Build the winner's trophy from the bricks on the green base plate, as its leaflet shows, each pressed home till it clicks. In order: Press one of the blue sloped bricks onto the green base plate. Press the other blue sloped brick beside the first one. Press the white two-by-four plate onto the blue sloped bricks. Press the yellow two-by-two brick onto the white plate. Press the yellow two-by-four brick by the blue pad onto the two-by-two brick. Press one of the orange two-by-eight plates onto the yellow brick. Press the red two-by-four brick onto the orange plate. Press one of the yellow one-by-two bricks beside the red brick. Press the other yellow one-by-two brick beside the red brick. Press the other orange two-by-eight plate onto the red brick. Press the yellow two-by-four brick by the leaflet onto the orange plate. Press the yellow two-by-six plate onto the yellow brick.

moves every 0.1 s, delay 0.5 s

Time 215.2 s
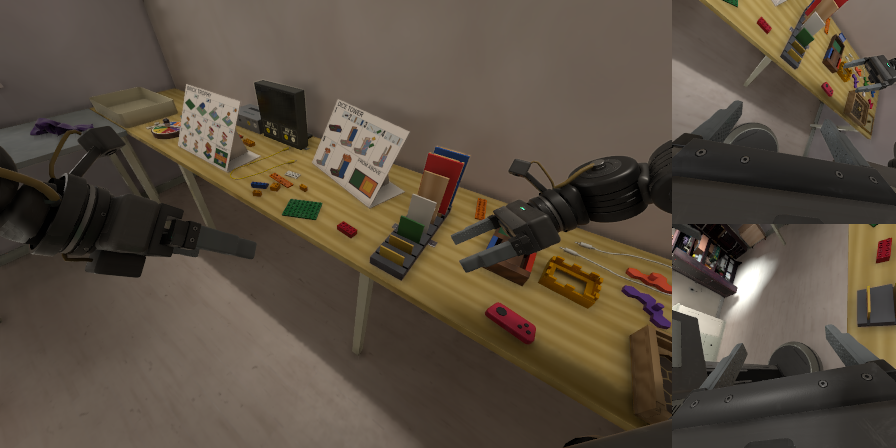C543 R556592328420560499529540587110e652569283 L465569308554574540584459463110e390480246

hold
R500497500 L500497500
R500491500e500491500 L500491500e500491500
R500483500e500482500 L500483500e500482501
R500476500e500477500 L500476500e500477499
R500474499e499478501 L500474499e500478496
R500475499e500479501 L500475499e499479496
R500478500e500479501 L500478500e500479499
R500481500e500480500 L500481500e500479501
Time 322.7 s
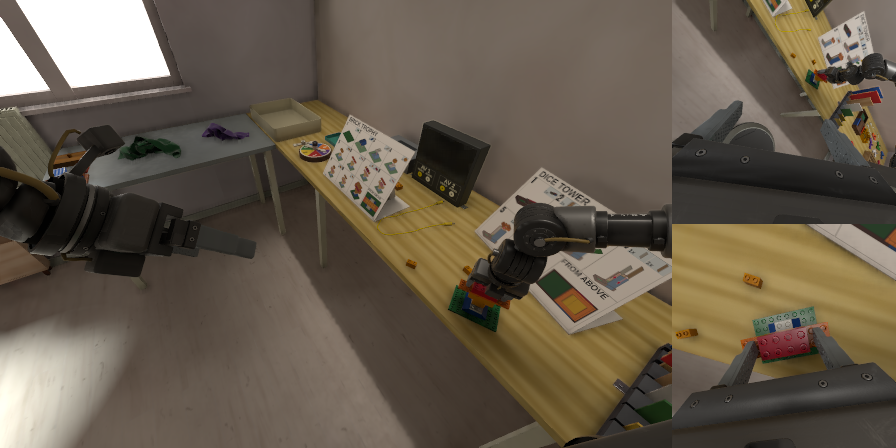C543 R604658351519593530585500447077e637560307 L465569308554574540584459463110e390480245

R499490500
R500481501e501487499
R501481507500505499500e495488506
R502487515501511499500e489493513
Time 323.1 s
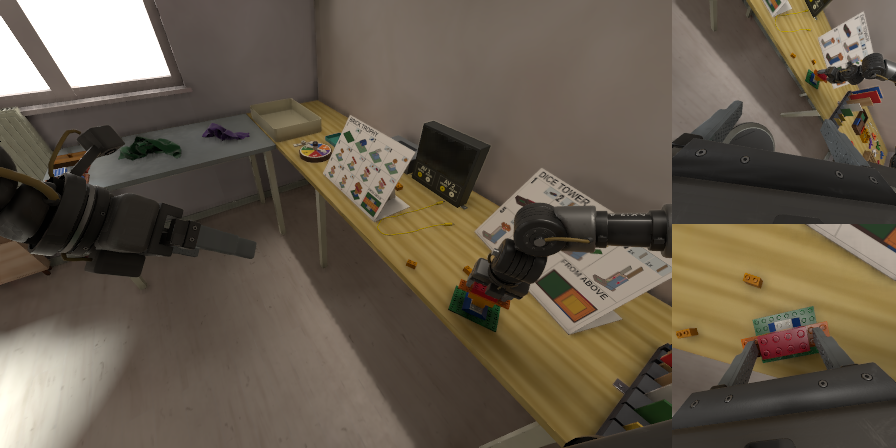C543 R604657351519593530585499447077e638560307 L465569308554574540584459463110e390480245

R503494526502516499500e482497520
R505498535502518498500e476498524
R506501540502518497500e471500527
R506506540502518497475e469505526
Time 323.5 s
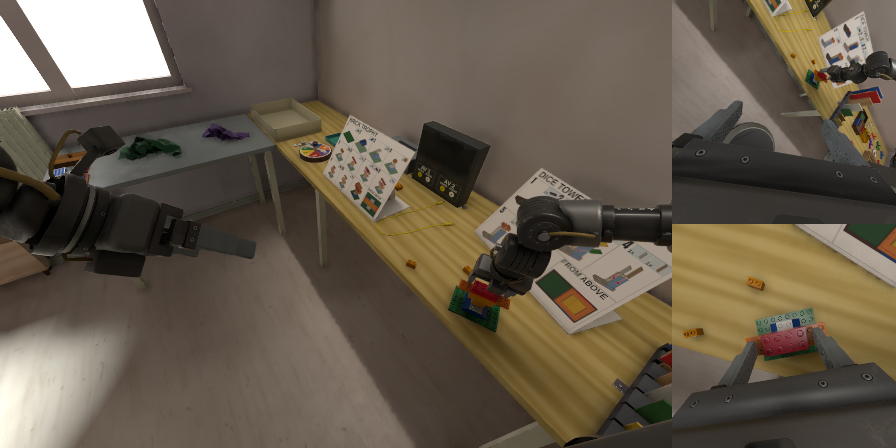C543 R605653352520593530585499447077e638558307 L465569308554574540584459463110e390480246

R506515538503518498500e468510526
R506524534503517498500
R505531524502513498500
R502535513501508498500
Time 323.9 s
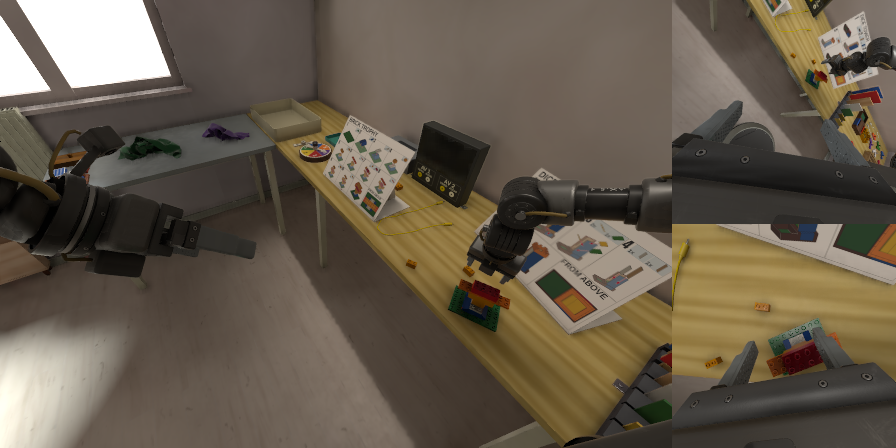C543 R606650363528592526570499429077e631556314 L465569308554574540584459463110e390480246

R501529505
R501520501
R500510499
R500503499500500500500
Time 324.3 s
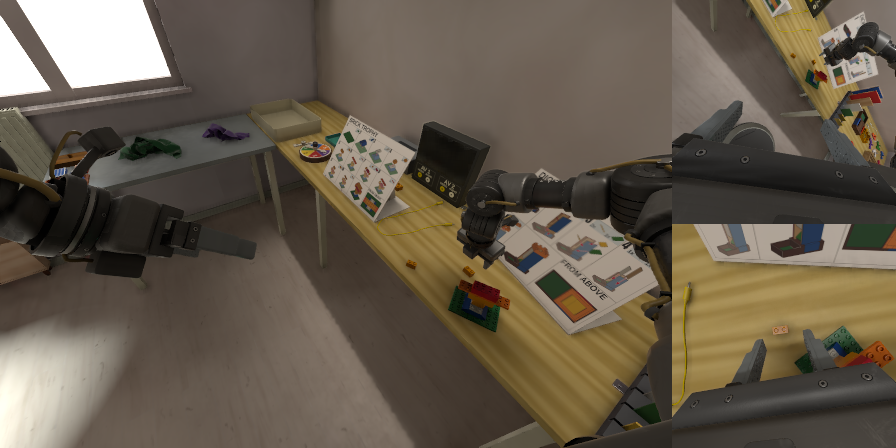C543 R609656377536591522552500415053e618560325 L465569308554574540584459463110e390480246

hold
hold
hold
R500500500
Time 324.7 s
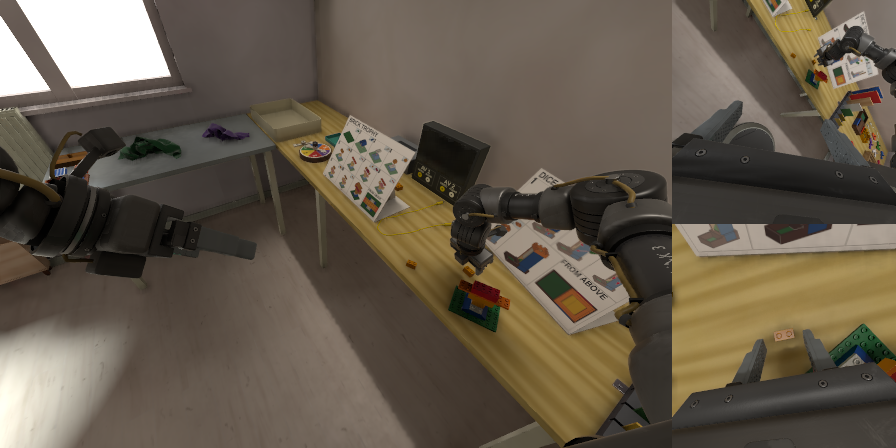C543 R609669381539590519546499411052e611569329 L465569308554574540584459463110e390480246

hold
hold
R502505501
R504509503501501500500
